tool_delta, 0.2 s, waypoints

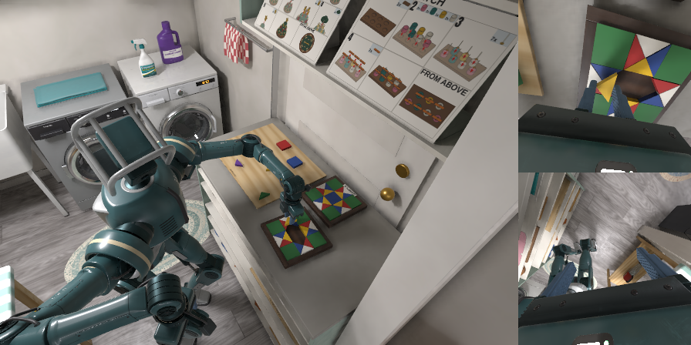R -178 785 240, 0 100 0, -19 0 -98, 110. L 128 1039 750, -1 100 1, 44 2 -90, 29. Base. Camera 1099, 0 72 70, 100 0 0

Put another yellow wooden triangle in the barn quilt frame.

R500500500500500500500 L501514505499501501498 B500500500
